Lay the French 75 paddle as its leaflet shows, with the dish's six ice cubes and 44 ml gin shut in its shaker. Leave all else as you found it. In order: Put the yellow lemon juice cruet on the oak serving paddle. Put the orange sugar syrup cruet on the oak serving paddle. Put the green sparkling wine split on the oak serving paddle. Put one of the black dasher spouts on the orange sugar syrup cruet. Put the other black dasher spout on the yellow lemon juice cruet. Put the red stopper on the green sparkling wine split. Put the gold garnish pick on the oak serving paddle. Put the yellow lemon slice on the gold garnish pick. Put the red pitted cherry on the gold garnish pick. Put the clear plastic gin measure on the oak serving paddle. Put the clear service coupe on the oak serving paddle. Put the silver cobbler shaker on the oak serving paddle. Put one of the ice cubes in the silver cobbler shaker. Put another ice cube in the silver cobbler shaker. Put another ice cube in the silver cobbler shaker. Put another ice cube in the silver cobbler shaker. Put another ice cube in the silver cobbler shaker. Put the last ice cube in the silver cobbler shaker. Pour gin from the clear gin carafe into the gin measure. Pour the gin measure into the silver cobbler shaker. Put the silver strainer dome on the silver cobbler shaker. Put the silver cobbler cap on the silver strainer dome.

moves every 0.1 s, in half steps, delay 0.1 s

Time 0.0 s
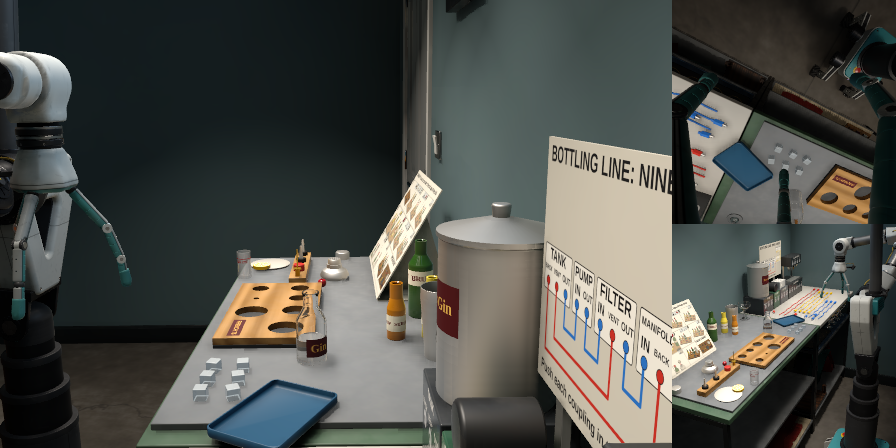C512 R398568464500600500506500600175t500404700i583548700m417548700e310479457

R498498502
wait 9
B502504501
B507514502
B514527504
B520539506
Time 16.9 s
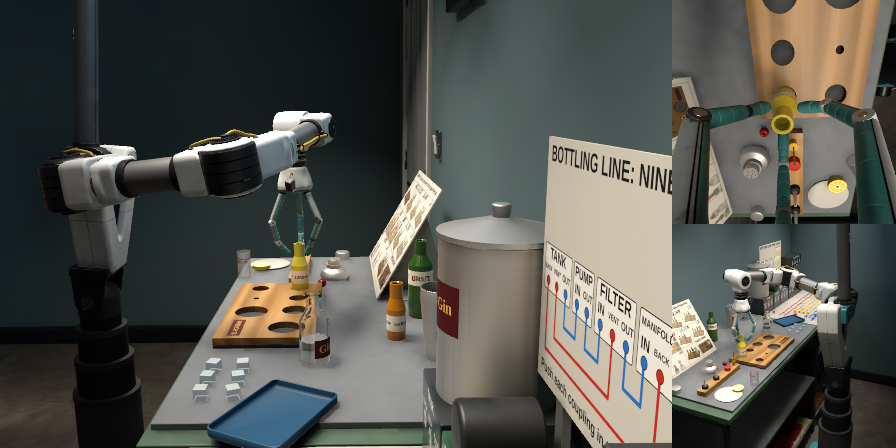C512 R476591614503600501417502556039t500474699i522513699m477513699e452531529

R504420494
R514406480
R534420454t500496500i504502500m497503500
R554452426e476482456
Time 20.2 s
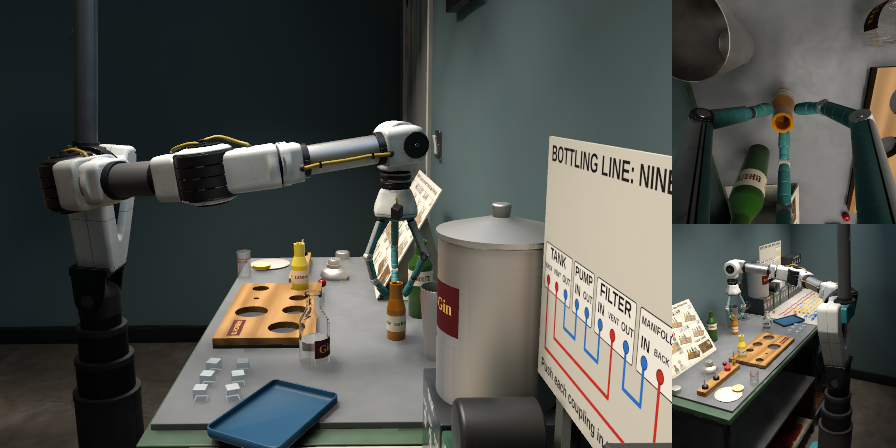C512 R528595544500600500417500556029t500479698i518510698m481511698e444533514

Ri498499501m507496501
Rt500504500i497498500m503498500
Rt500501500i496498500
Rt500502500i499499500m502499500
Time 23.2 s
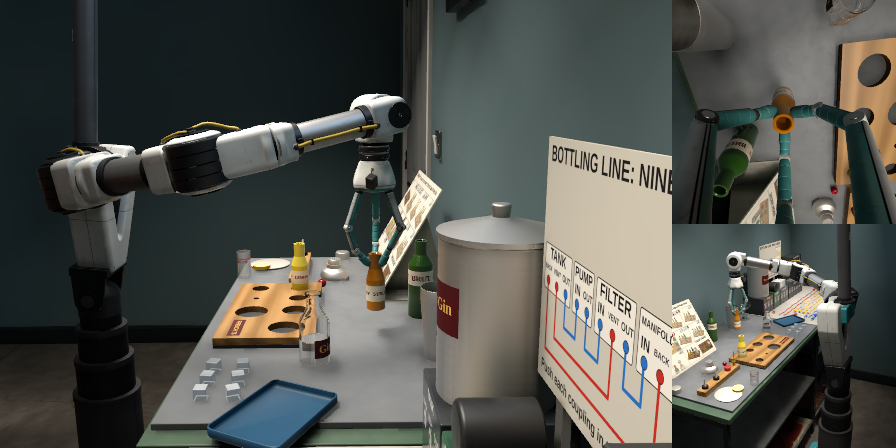C512 R515583557500600500422500562018t500484698i512508698m487509699e440527510

R405490591502518502500e492496490
R405492593502518504500e498496498
R405492591502518504500e502494504
R403490593502518504500
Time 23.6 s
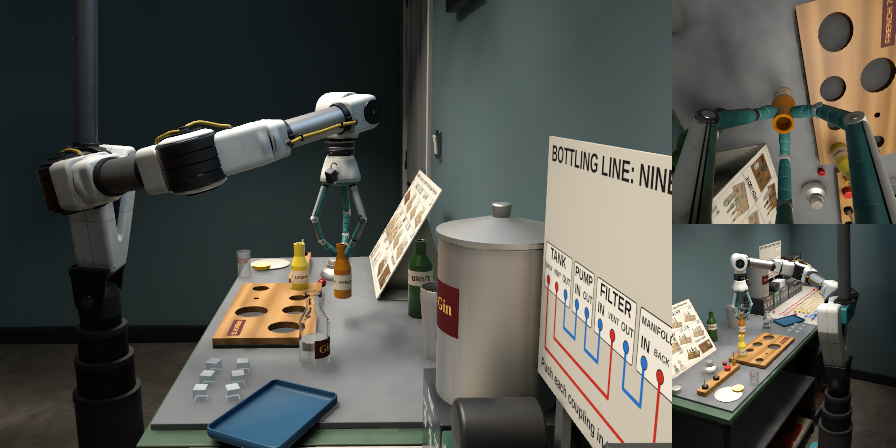C512 R498581574500600501429499571018t500484698i512508698m487509699e440526509

R403488591502518502500
R409496587502516502500
R420508576502514502500t500524491i469483485m532477482
R440524558502512502500
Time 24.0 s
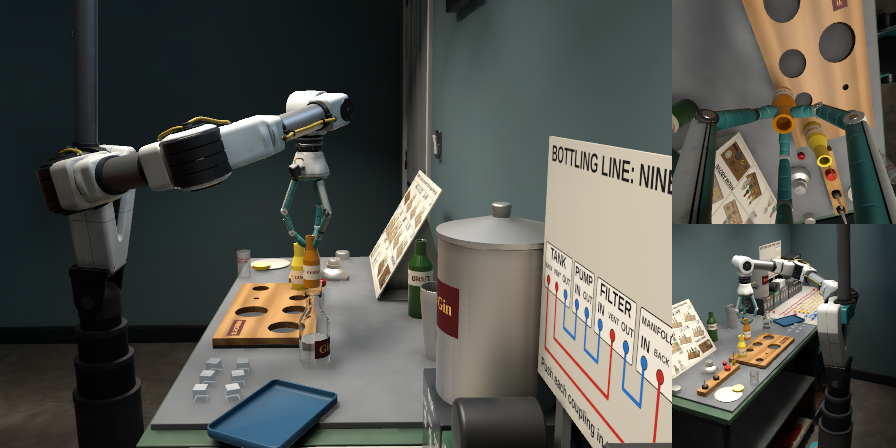C512 R482581589500600501437499578018t500484698i512508698m487509699e442525512

R466540534
R486540514
R496526504
hold
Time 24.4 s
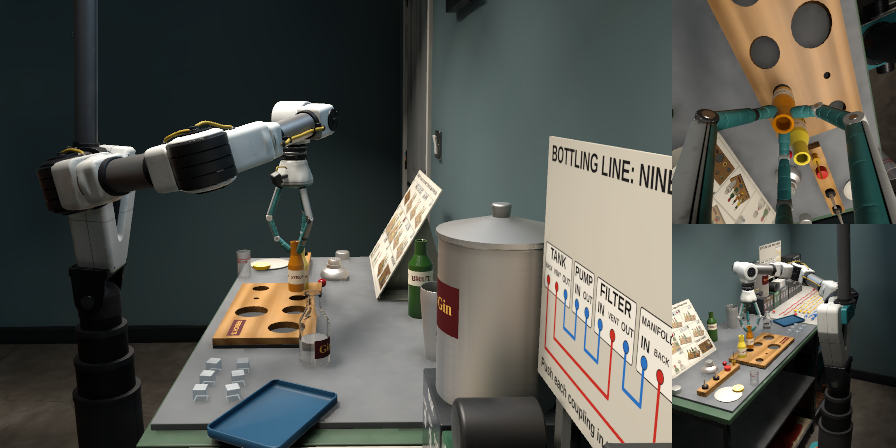C512 R476587595499600502441498581018t500484698i512508698m486508699e443528513

hold
R496498502
R498498502
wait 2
R498498502
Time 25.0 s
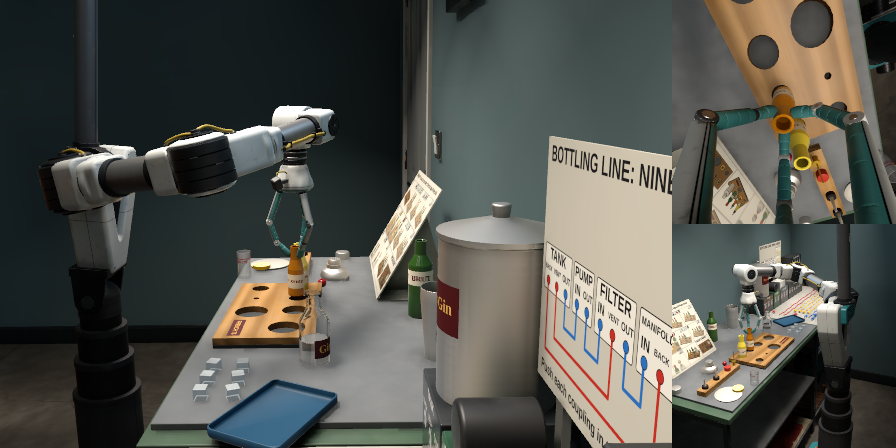C512 R476588595499600502441497580018t500484698i512508698m486508699e443528513

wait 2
R500500502
R502502502
R504506502
R502508502
R500510502
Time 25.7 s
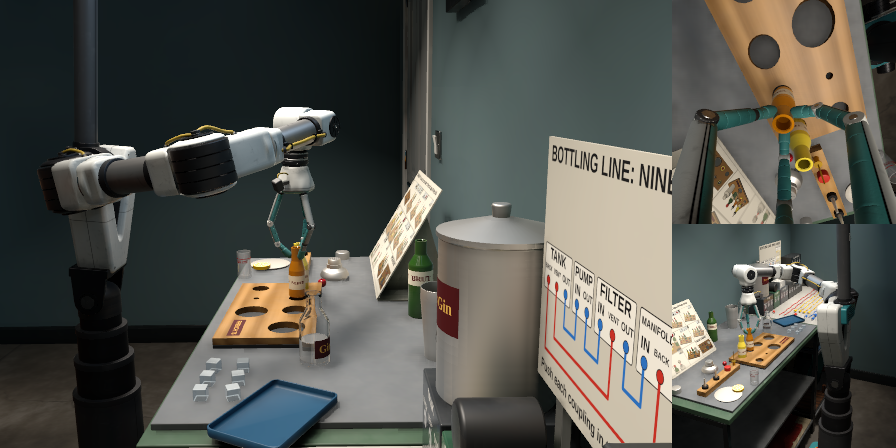C512 R477589595499600502441497580018t500484698i512508698m486508699e443529513

R498510502m533477481
R498510502
R498510502
R498510502
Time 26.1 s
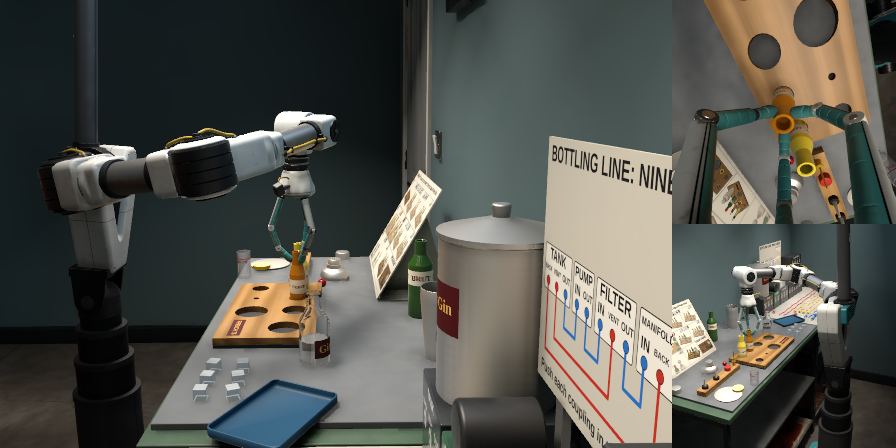C512 R477592595499600502441497580018t500484698i512508698m486508699e443530513

R498508502
R498506502
hold
hold
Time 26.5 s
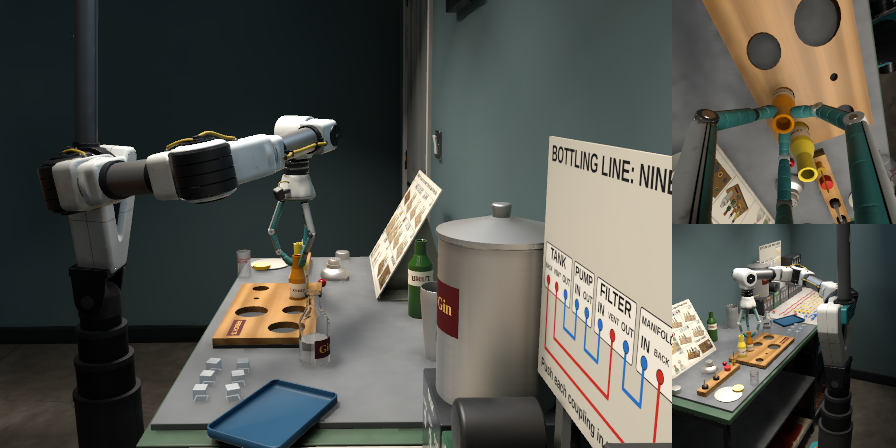C512 R477594595499600502441497580018t500484698i512508698m486508699e443531513

R498502502t500512496i484491494m518488492
Rt500500501i500500501m500500501
Rt500499500i501500500m499500500
Rt500499500i501501500m499501500
Rt500498499i501501499m499501499
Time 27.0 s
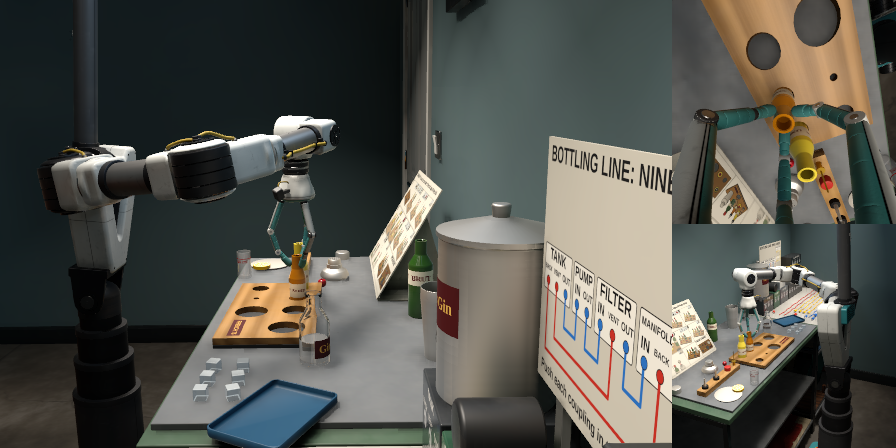C512 R477594595499600502441497580023t500482699i514509699m484510699e443531513

Rt500498500i502501500m498501500
Rt500493500i507503500m493504500
Rt500494501i508504501m493503501
Ri506503501m495502500
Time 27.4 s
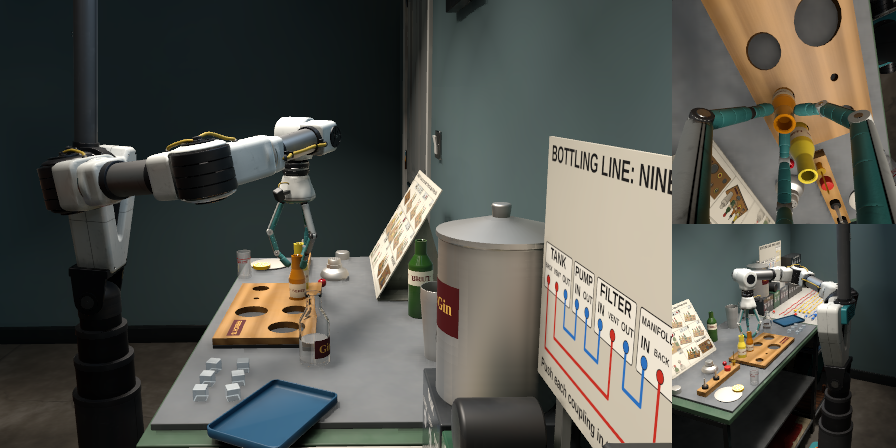C512 R477594595499600502441497580036t500475699i521513699m479513699e443531513

Ri502501501
R498482502t500499500
R498456502
R498436504
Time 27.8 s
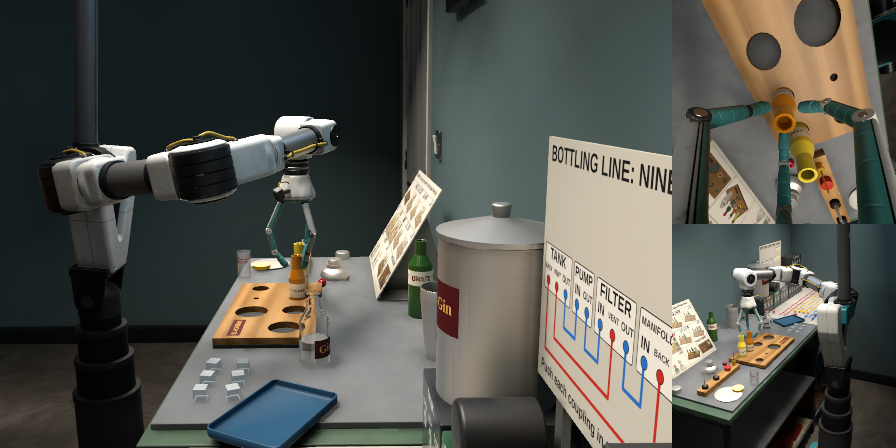C512 R477591595499600502441497580040t500474699i523514700m477513699e443530513

R496430504
R498446502
R498468502
hold
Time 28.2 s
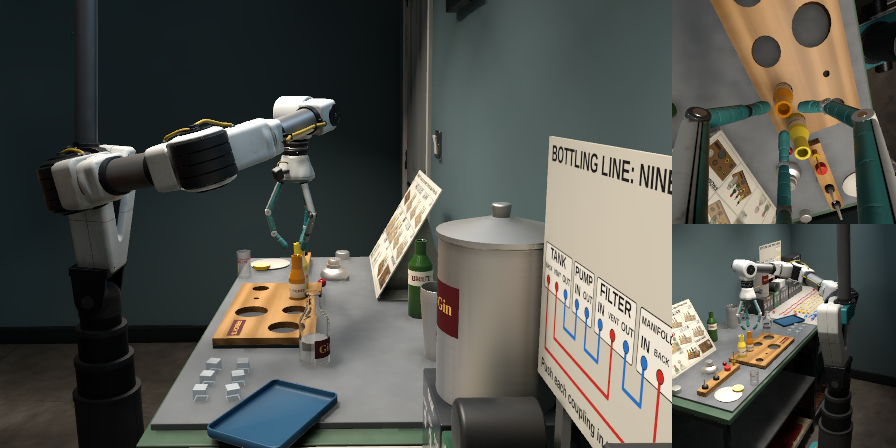C512 R477582595499600502441497580040t500474699i523514700m477513699e443526514

hold
hold
hold
B500497500
B500495500
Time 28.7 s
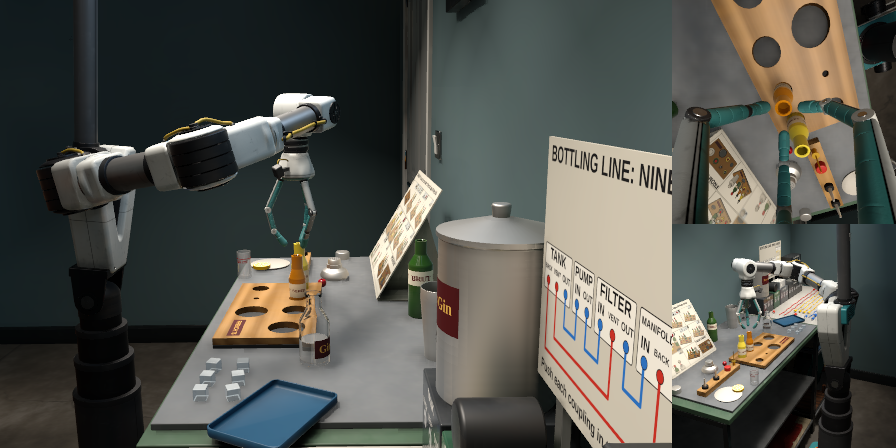C512 R477582595499600502441498580040t500474699i523514700m477513699e443526514

hold
hold
hold
hold
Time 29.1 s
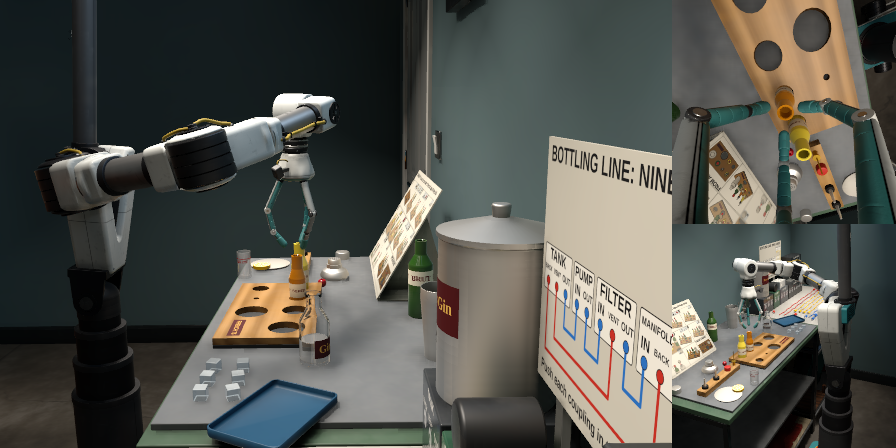C512 R477582593499600502441497580040t500474699i523514700m477513699e443526512

hold
hold
R498498502
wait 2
R526490496500496498500t500496500i504502500m497502500
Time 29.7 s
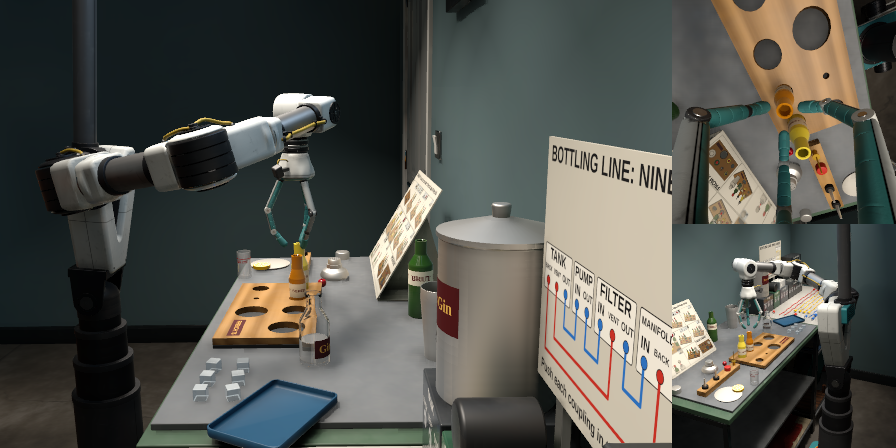C512 R477582594499600502441497580040t500474699i523514700m477513699e443526513

R554484488498492496500
R586476481498488496500i503501500
R602472477498484494500
R610468475498484494500
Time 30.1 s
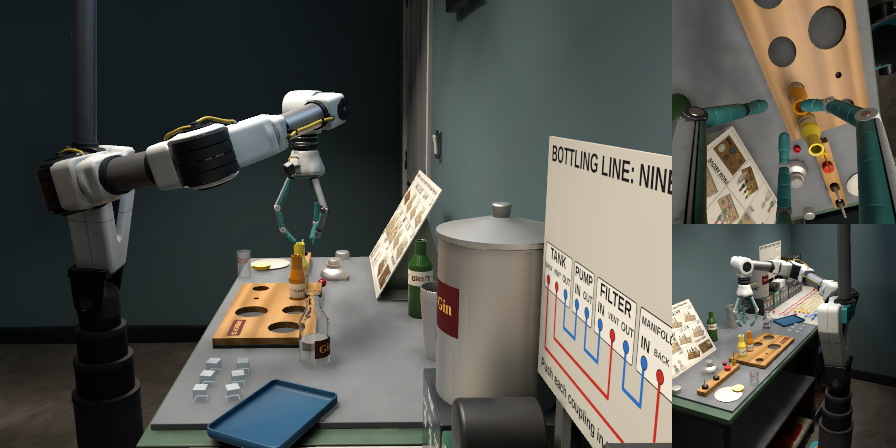C512 R487579591500600502436499577048t500470699i526515700m474515699e444525516

R612468475498482492500
R612468475498484492500
R612468475498484492500
R612468475498484492500
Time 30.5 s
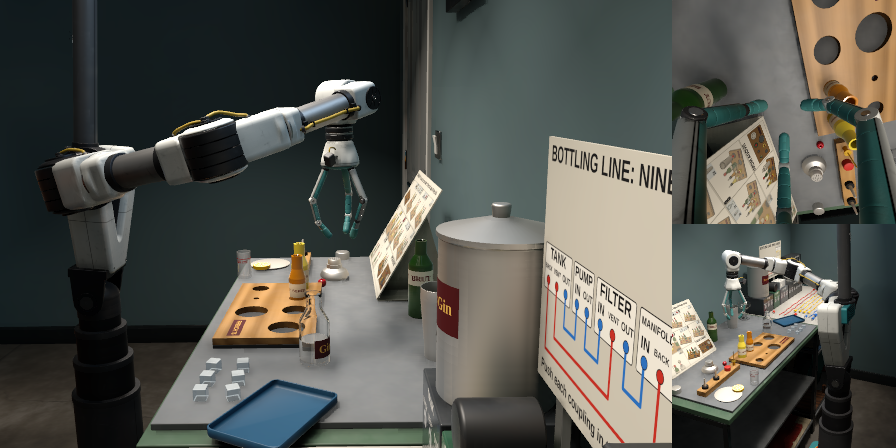C512 R508574586503600501429501570048t500470699i527515700m474515699e448522523

R614468475498482492500
R614468475498482490500
R612470475498484490500
R604476477496484490500
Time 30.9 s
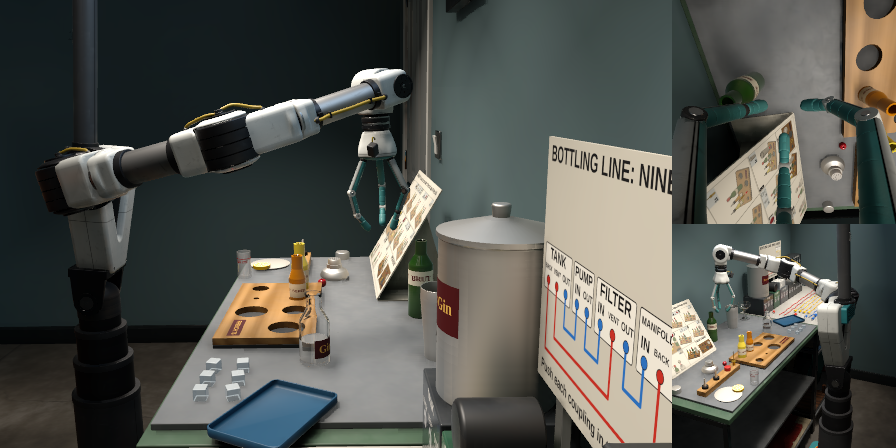C512 R529568581506600501422504562048t500470699i527515700m474515699e452519536

R592488481496486492500
R560514488
R528534496
R506532498
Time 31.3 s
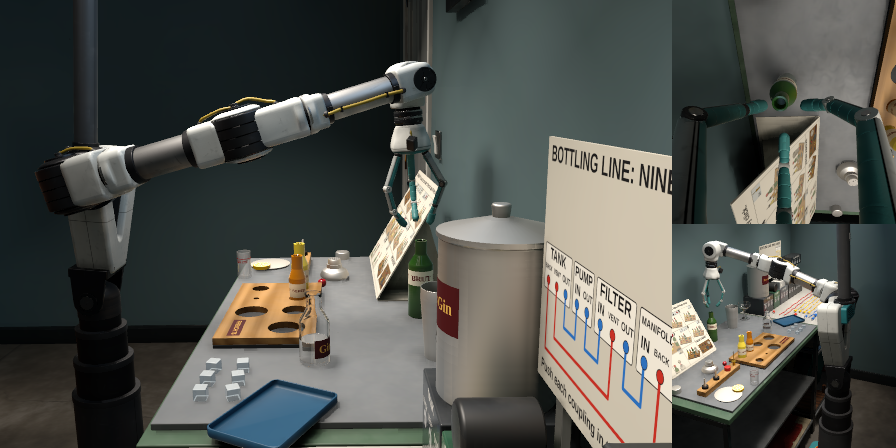C512 R544568578509600501417507556048t500470699i527515700m474515699e455519549

R500516500
R498502500500500498500
hold
R496498502
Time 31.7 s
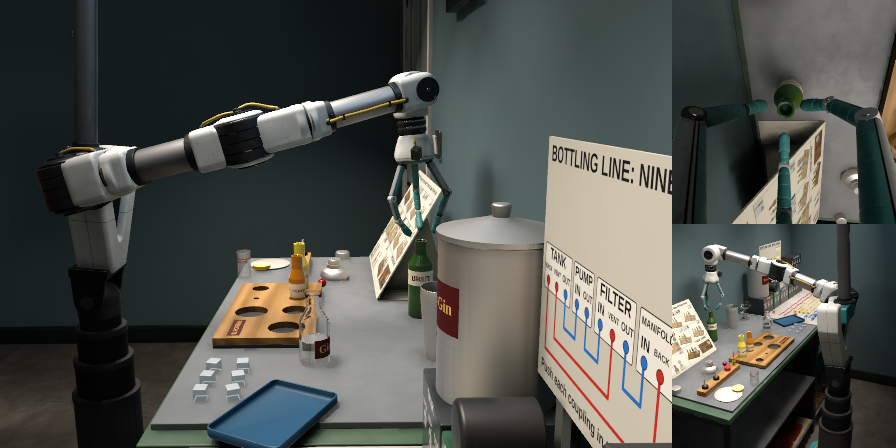C512 R545572577510599501417508556048t500470699i527515700m474515699e455520547

R496500504t500502500i497498500m502499500
R496510504t500504500i495497500m504497500
R496522504t500504500i495497500
R496532502t500504500m503498500
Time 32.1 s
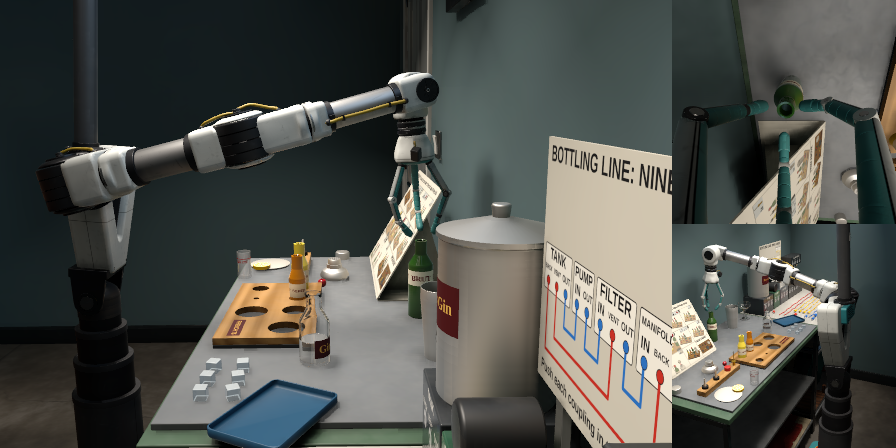C512 R545573578510599501417508556041t500473699i523513700m477513699e455521547

R494534502t500507498i490495497m509495497
R494534502t500501500i499500500m501499500
R494530502t500500501m499501501
R496522502
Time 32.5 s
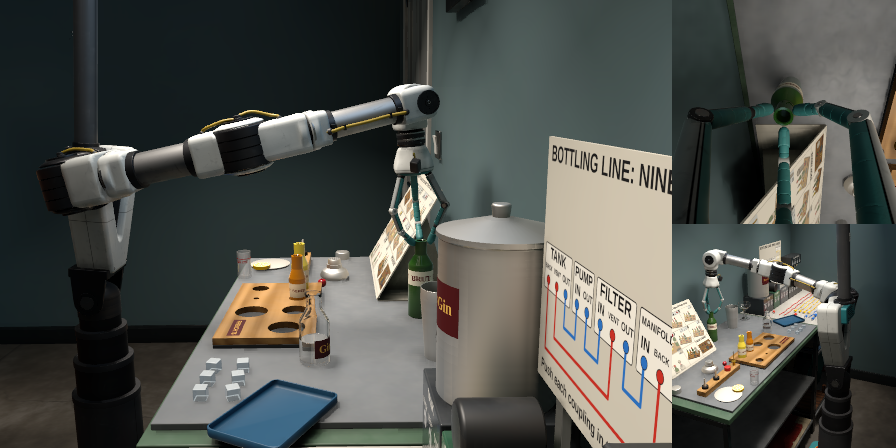C512 R545579578510599501417508556030t500477699i517510699m482510698e456524544

Ri502501500
hold
R496496502t500503500i497498500m502498500
Rt500506500i492495500m507496500
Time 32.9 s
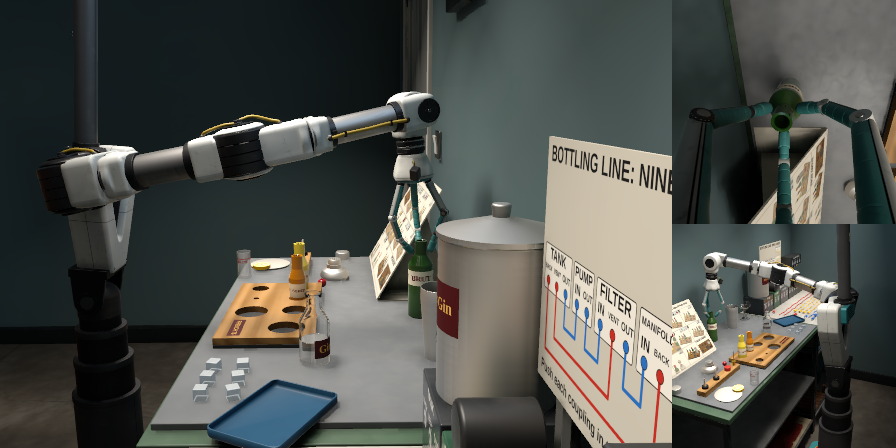C512 R545582578510599501417508556034t500477700i520512699m480512700e456525543

Ri496497500m504497500
Rt500506500i496497500m505498500
Rt500506498i493496498m506497498
Rt500518494i477487491m522488491
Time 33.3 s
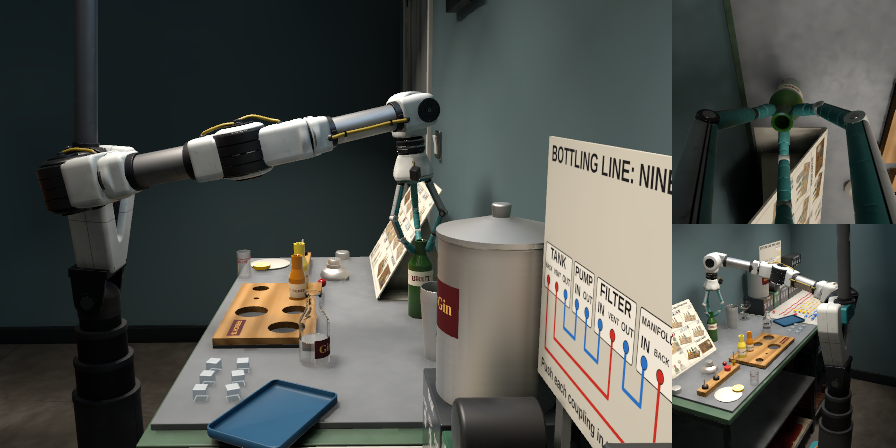C512 R545581577510599501417508556021t500482700i514509700m486509699e456525543

Rt500528488i464479482m534480482
Rt500530487i463477479m536478480
Ri464478480m535479481
Ri463476480m536479481
Rt500530487i462475479m538478480
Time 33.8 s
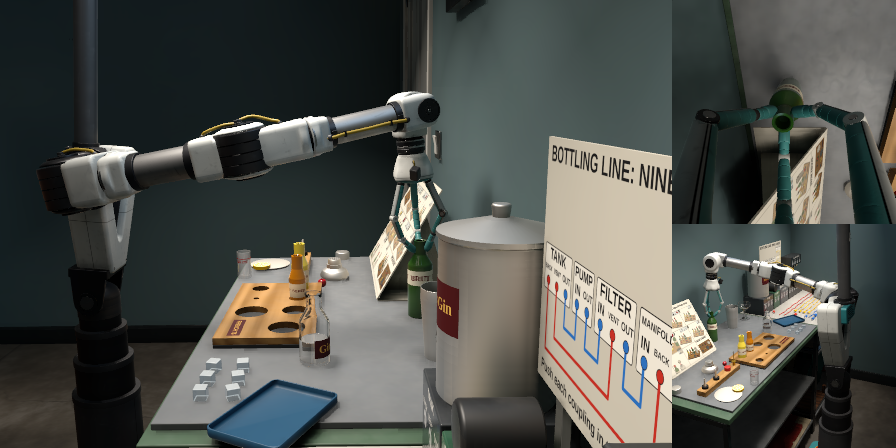C512 R545582577510600501417508556018t500484699i513509699m487508699e456525543

R496496502500498498500i462475478m538478479
hold
hold
R498496502
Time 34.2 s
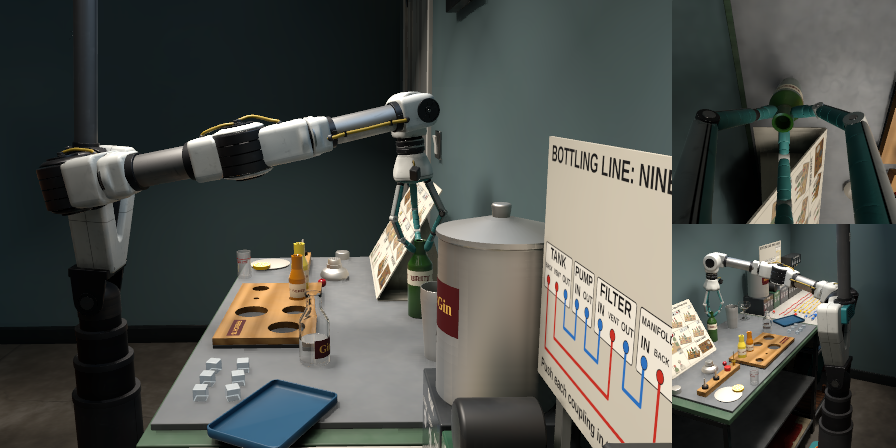C512 R544582577510599501417508555018t500484699i513509699m487508699e456525543

hold
hold
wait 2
Ri463474479m538479479
R496494502
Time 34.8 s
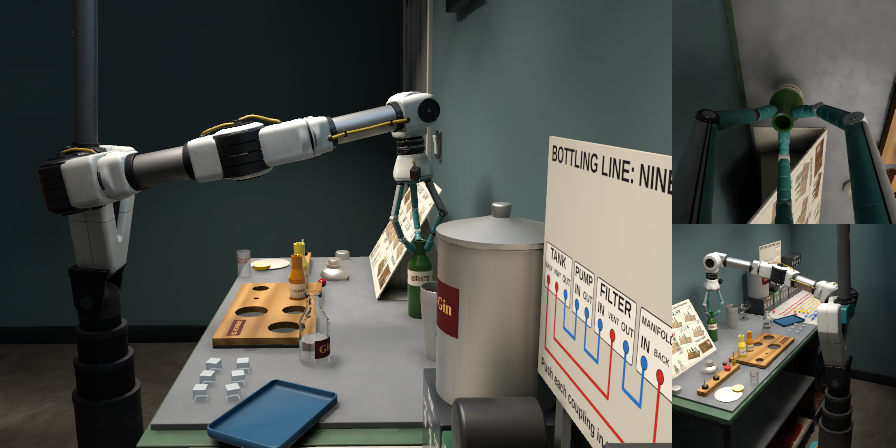C512 R545582577510599501417508555018t500484699i513509699m487508699e456525543

hold
hold
R490470502
R478448502
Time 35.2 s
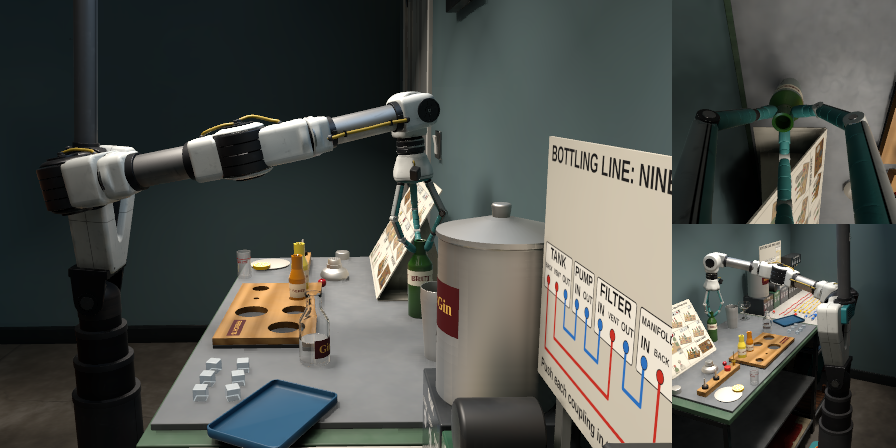C512 R544581577510599501417508555018t500484698i513509699m487508699e455525543

R444442500500502500500i462473477
R408454497
R382470493500500502500
R372478493502500504500i462474478m537478480
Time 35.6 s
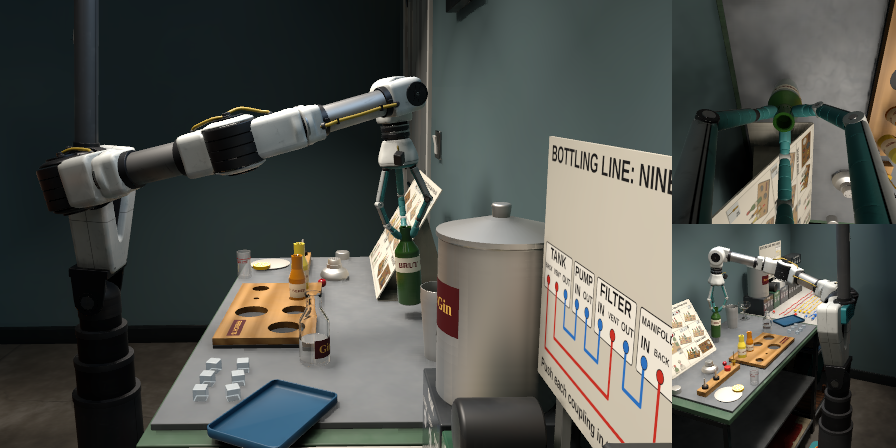C512 R532573577511599500417509556018t500484698i514509699m488508698e450521529

R366482495
R366482497502500506500e456500418
R368482497e454496426
R368482497500500506500
